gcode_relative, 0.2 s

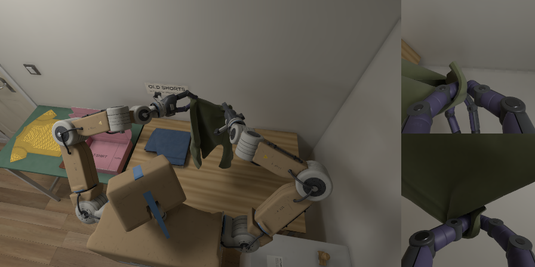R 478 -167 1441, 86 28 -42, 23 51 83, 1, tips 0 -3 145, 0 14 147. L 457 -33 1510, 71 -65 -28, 20 -19 96, 0, tips 0 4 147, 0 -11 147. Base. Camera -172 -202 2144, 58 14 -80, 18 -98 -5

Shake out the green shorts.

T1 G91 G1 X-0.3 Y2.0 Z0.9 A0.0 B0.0 C0.0 S0.0
T1 M100 (thumb) 0.0 -1.8 1.7
T1 M100 (index) 0.0 1.6 2.1
T2 G91 G1 X-0.1 Y-0.3 Z0.0
